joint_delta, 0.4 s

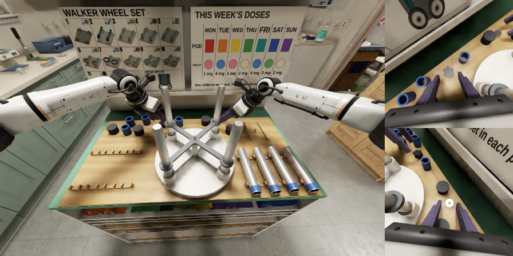R joints 84 38 -93 68 -77 50 -27, 662 -174 58, 35 44 -83, 78 -63 0, 46. L joints 86 30 -89 73 -100 63 15, 653 129 74, 37 -21 -91, -50 -86 0, 58. Torso joints 380. Base. Head -3 44. Camera 152 -4 493, 72 -3 -69, -5 -100 0

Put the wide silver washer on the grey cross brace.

R476464503450503486478500 L500500500501500500500500 B500500500 E500499
